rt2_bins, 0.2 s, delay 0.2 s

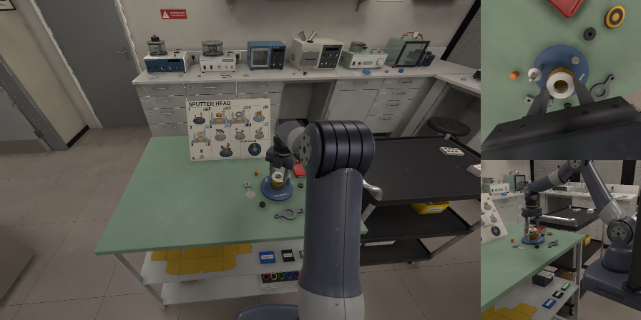R 594 24 87, 0 -1 -100, -49 -87 1, 49. Base. Head 3 40. Camera 26 157 649, 76 3 -65, 4 -100 0

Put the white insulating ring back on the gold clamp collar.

0 128 128 128 128 128 128 155 128 128 128 128 128
